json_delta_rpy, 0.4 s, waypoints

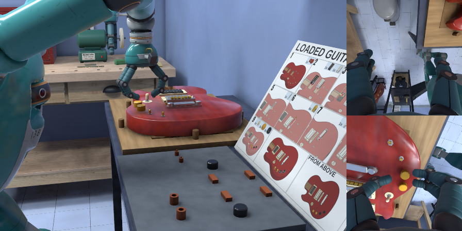R 425 -12 943, 0 -1 -100, -93 -36 0, 39, tips 0 -33 131, 12 23 131, -12 23 131. L 341 418 1026, 1 0 -100, 0 -100 0, 126, tips 0 75 145, 12 -74 147, -12 -74 147. Base. Camera 366 -1059 1209, 13 95 -29, 99 -13 0

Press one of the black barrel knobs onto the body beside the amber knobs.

{"right": {"position": {"x": 63.2, "y": -136.6, "z": 9.7}, "rotation": {"roll": -0.4, "pitch": 0.2, "yaw": 9.8}, "grip": 0.24, "thumb": {"thumb_x": 0.0, "thumb_y": 9.0, "thumb_z": -1.0}, "index": {"index_x": 0.0, "index_y": -0.3, "index_z": -0.1}, "middle": {"middle_x": 0.0, "middle_y": -0.5, "middle_z": -0.1}}, "left": {"position": {"x": -0.1, "y": -0.6, "z": 0.3}}, "base": {"forward": -0.3, "left": -0.1, "turn_left": 0.0}}
